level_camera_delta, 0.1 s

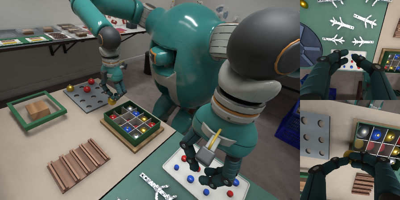R -118 373 527, 0 100 3, 87 2 -50, 1, tips 0 -10 129, 12 6 130, -12 9 131. L 126 270 165, 0 100 0, -74 0 67, 7, tips 0 13 146, 12 -12 147, -12 -12 146. Base. Camera 478, 6 58 82, 100 -10 0

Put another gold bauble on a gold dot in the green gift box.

R525500457500500500499t500501499i500500500m500498499 L500500500500500500499t500500500i500500500m500500500 B500500500
